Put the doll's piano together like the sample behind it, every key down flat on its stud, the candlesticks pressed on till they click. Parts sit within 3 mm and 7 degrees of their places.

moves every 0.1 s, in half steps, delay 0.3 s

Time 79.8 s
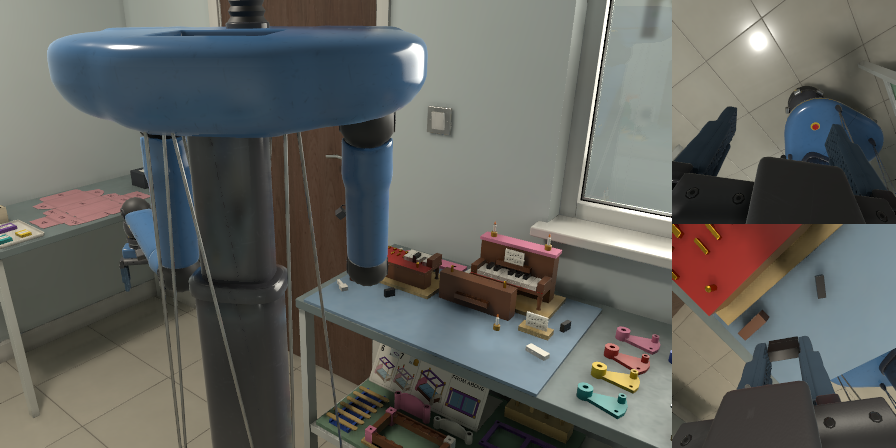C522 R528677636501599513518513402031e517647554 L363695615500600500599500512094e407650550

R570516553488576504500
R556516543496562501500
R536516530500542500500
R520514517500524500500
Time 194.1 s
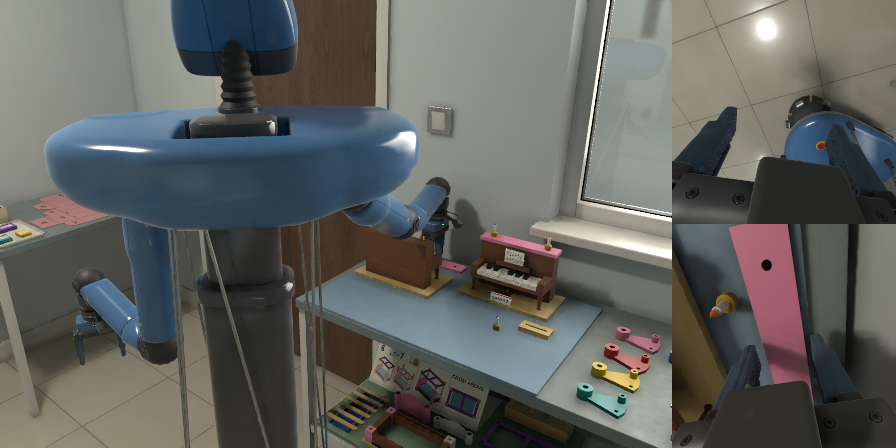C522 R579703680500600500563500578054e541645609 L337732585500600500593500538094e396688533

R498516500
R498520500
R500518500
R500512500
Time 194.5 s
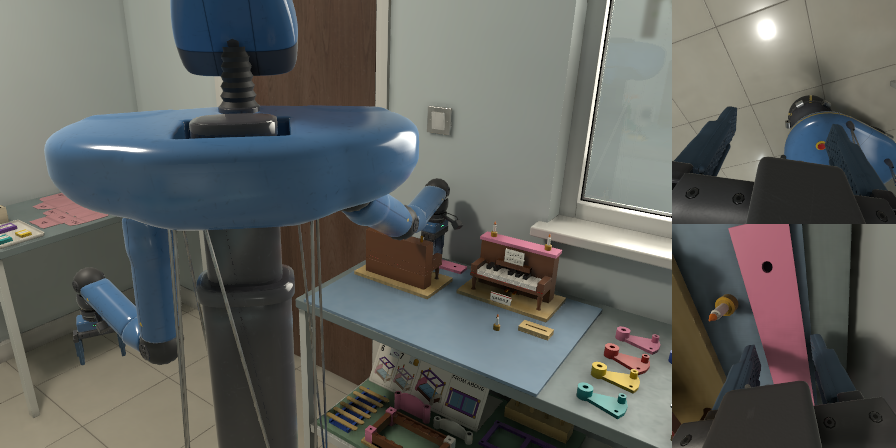C522 R578706680500600500562500578054e541645609 L337732585500600500593500538094e396688533

R500504500
hold
hold
R500500500500500500484
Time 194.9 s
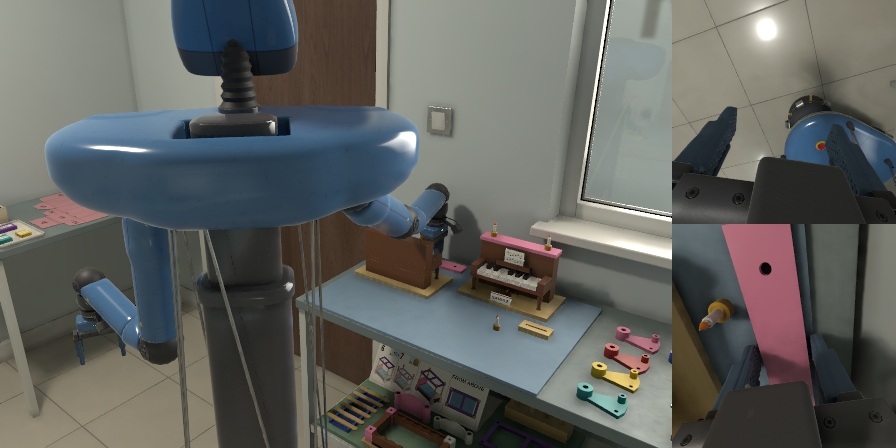C522 R578708680500600500562500578054e541645609 L337732585500600500593500538094e396688533

hold
hold
hold
hold
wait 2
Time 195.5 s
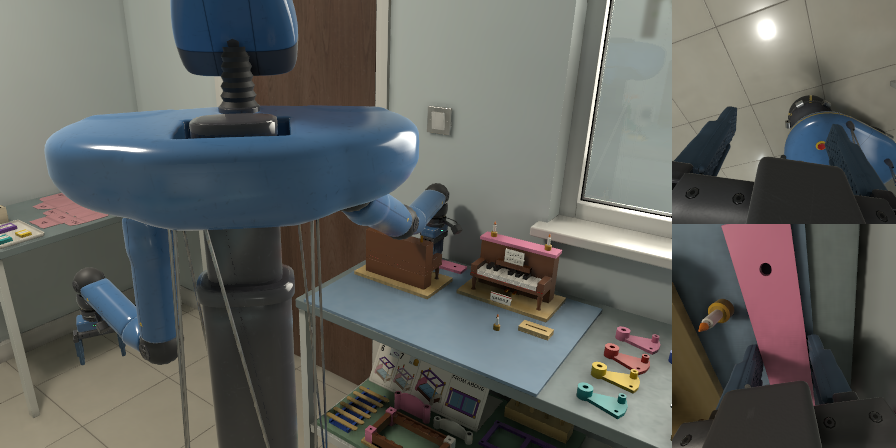C522 R578708680500600500562500578045e541645609 L337732585500600500593500538094e396688533

hold
R500498500 L500498500
R500490500e500490500 L500492500e500492500
R500480500e500480500 L500480500e500480500
R500470500e500470500 L500470500e500470500
R500462498e500464500 L500464498e500464500
R500454498e500460500 L500456500e500460500
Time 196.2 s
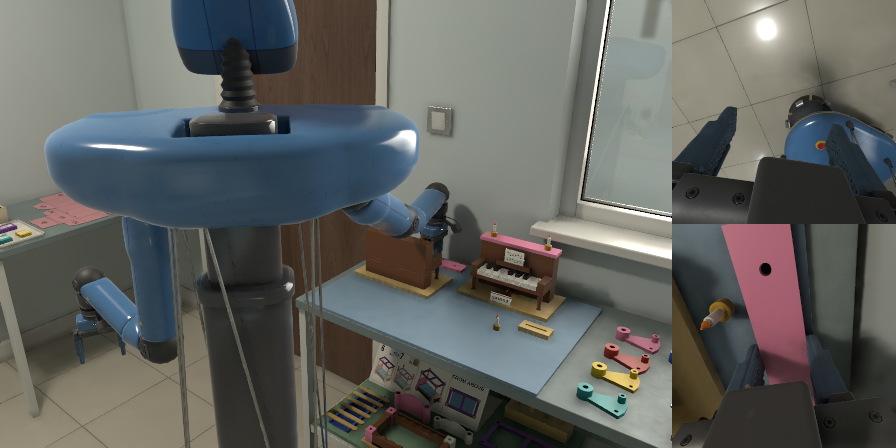C522 R578706680500600500562500578045e541642610 L337730585500600500593500538094e396686533

R500448498e500458500 L500448500e498458502
R500450500e500458500 L498450500e498458502
R500456500e500458500 L498458500e500458500
R500456500e500458500 L500458500e500458500
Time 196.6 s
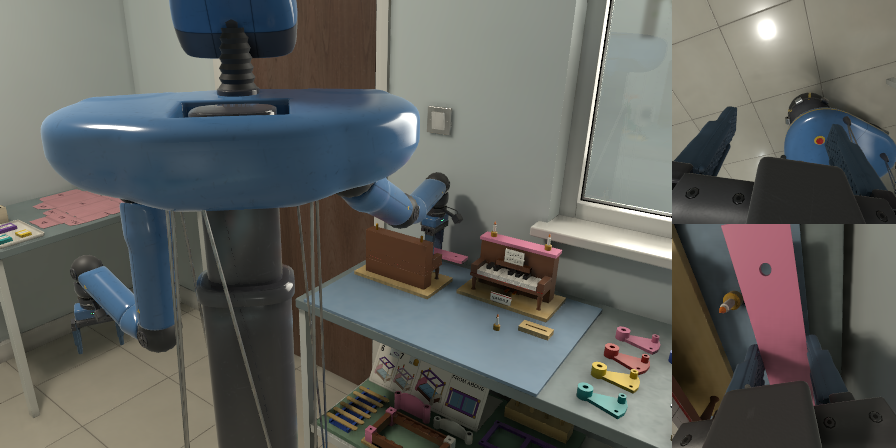C522 R578695680500600500562500578045e541634609 L337719585500600500593500538094e396677533

R500460500e500458500 L500460500e500458500
R500460500e500458500 L500460498e500458500
R500458498e500458500 L500458498e500460500
R500454500e500458500 L500456500e500460500
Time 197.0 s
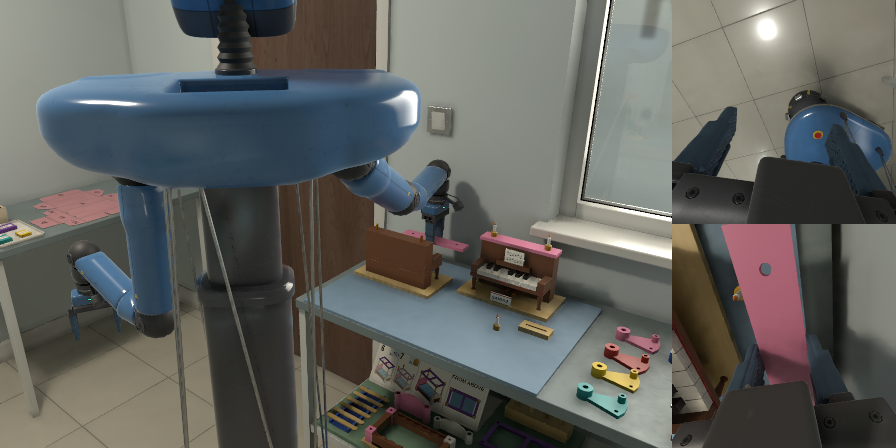C522 R579687680500600500562500578045e541625609 L337710585500600500593500538094e396668533

R500458500e500458500 L500458500e500460500
R500458500e500458500 L500460500e500460500
R500460498e500460500 L500462500e500460500
R500458500e500460500 L500460500e500460500
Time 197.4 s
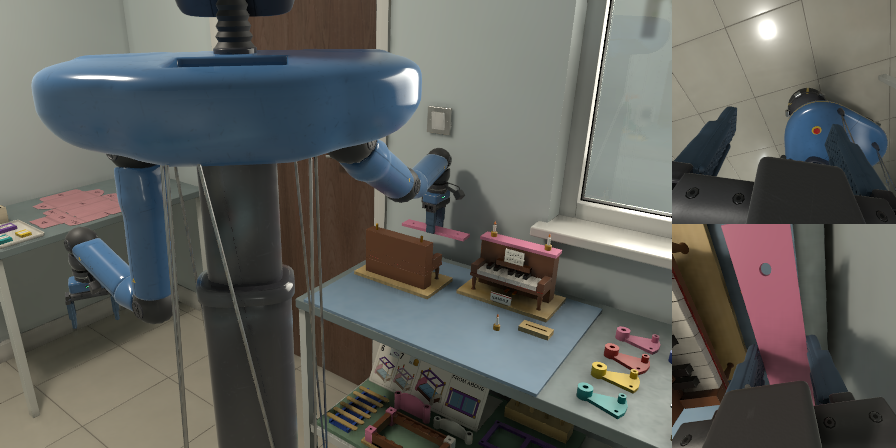C522 R579678680500600500562500578045e541616609 L337701585500600500593500538094e396659533

R500462500e500460500 L500460500e500460500
R500460500e500458500 L500460500e500460500
R500460498e500460500 L500460500e500460500
R500456500e500460500 L500458498e500460500
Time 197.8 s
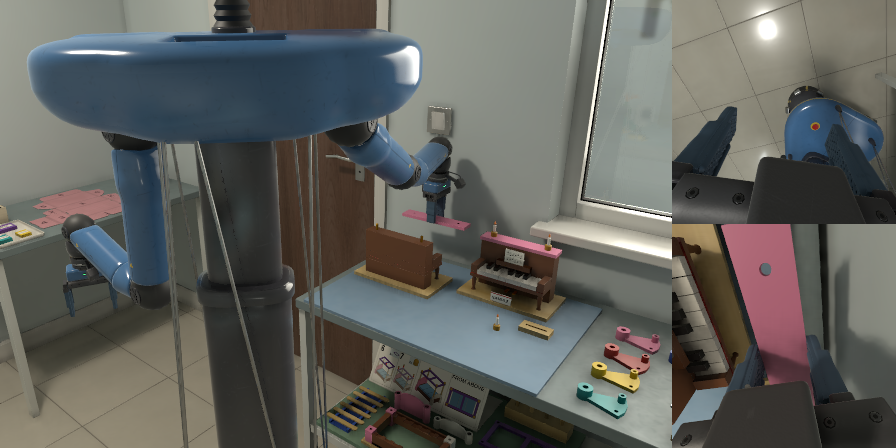C522 R579669680500600500562500578045e541607609 L337692585500600500593500538094e396650533

R500460500e500460500 L500460498e500460500
R500458500e500458500 L500460500e500460500
R498458498e500460500 L500460500e500460500
R500458500e500458500 L500460500e500458500
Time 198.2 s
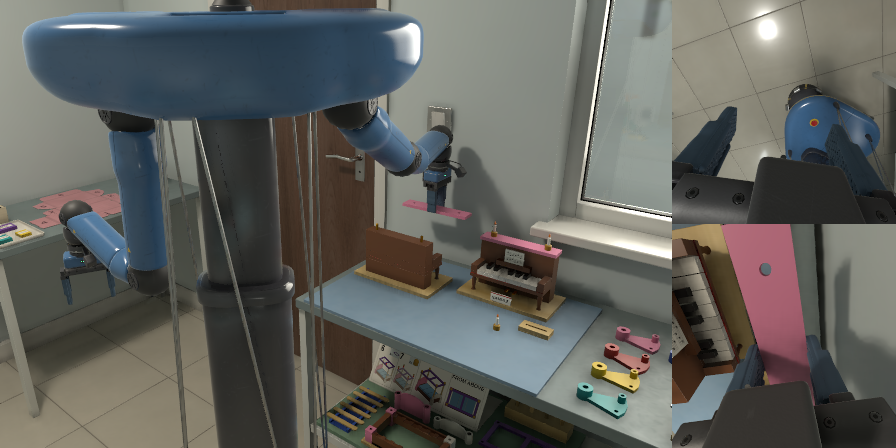C522 R579660680500600500562500578045e541598609 L337683585500600500593500538094e396641533

R500462500e500458500 L500464500e502458500
R500468500e500458502 L500470500e502460498
R500480498e500468500 L500478498e502470498
R500490498 L500488498
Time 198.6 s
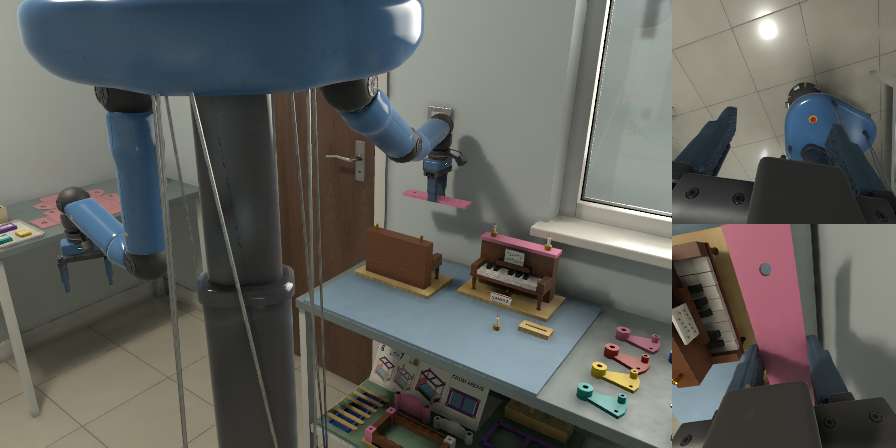C522 R578650680500600500562500578045e541589609 L337674585500600500593500538094e396632533

hold
hold
hold
hold
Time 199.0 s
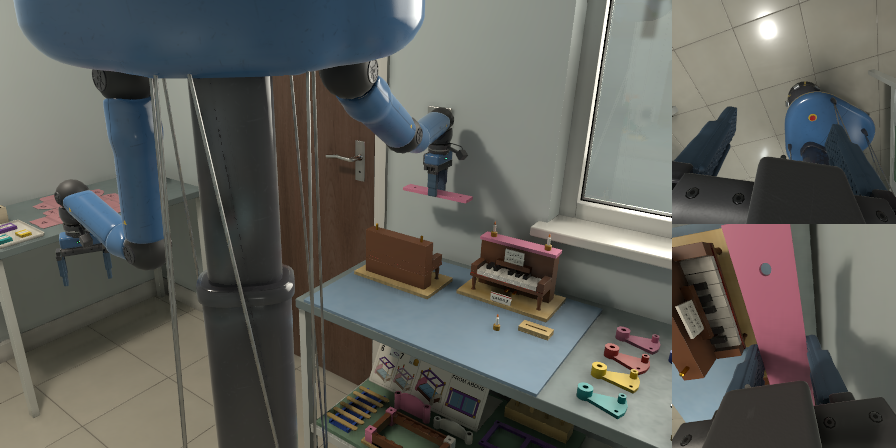C522 R578649680500600500562500578045e541585609 L337672584500600500593500538094e396628533

R498496498
R493498495
R477504479
R458510459
R437518436500502500500 L500500500
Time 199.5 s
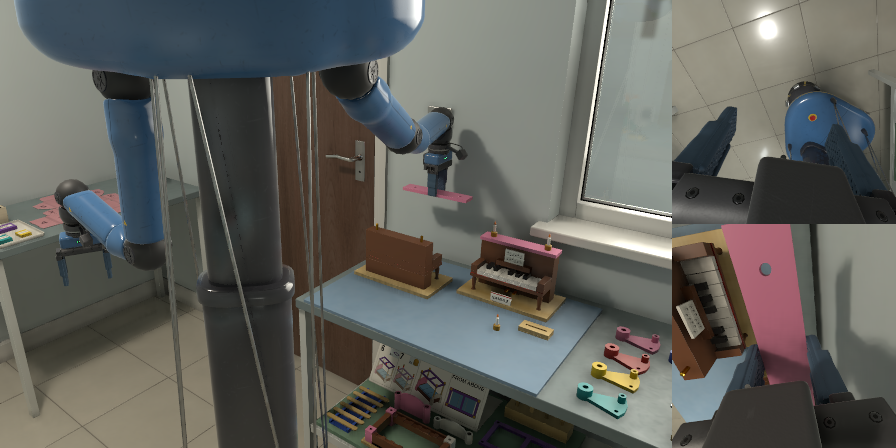C522 R577649679500600500562500578045e541586609 L337672585500600500593500538094e396628533

R421522418
R411526409500502500500
R407528405504502499500
R419528418504502499500
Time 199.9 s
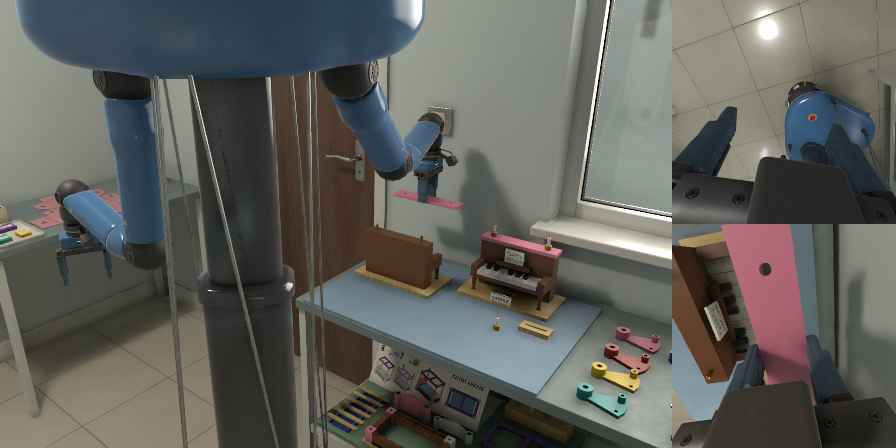C522 R565652667500600501563499578045e531606595 L337672585500600500593500538094e396628533

R437528438
R463530465496502503500
R484530484494502503500
R495522495494500503500
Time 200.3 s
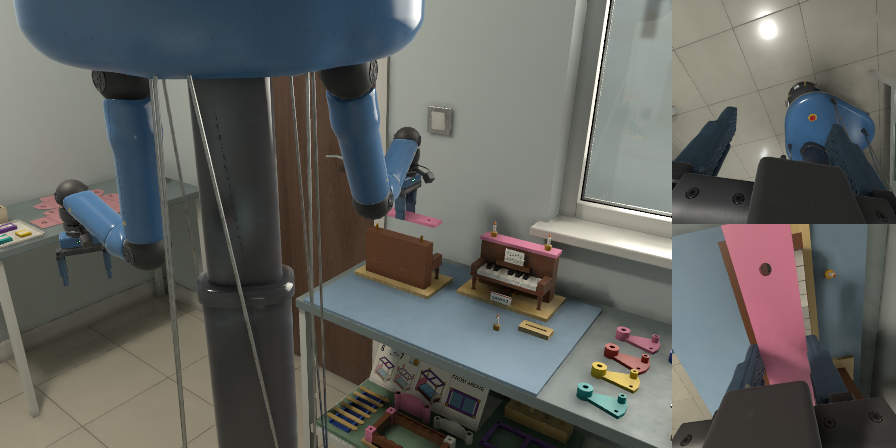C522 R547658649501600503564497577045e519620576 L337672584500600500593500538094e396628533

R500512498
R500504500
R500502500
hold
